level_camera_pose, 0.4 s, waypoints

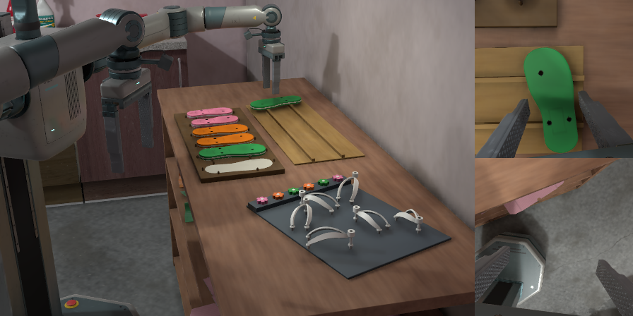R -230 503 1252, 0 100 0, -31 0 -95, 128. L 101 673 2275, -1 100 -1, -35 1 94, 73. Base. Camera 753, -1 38 92, 100 3 0
R443626563500600500469500405128 L525668819499600499465501594073 B500500500

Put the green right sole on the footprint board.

L535671823500600500464500593073
